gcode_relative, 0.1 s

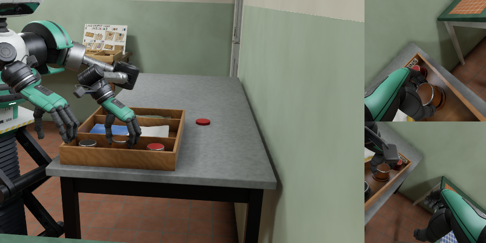R 421 -160 990, 1 1 -100, 94 33 1, 63, tips 15 8 125, 21 86 126, 3 86 125, -12 86 122, -27 88 109. L 463 67 899, -1 -1 -100, -99 -16 1, 50, tips 15 -13 124, 21 -78 125, 4 -77 125, -12 -71 121, -27 -74 110. Base. Camera 1070 -822 1325, -39 86 -32, 91 42 3

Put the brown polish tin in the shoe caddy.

T1 G91 G1 X0.0 Y0.0 Z0.0 A0.0 B0.0 C0.0 S63.1
T2 G91 G1 X0.2 Y0.0 Z-2.0 A0.0 B0.0 C0.0 S34.6
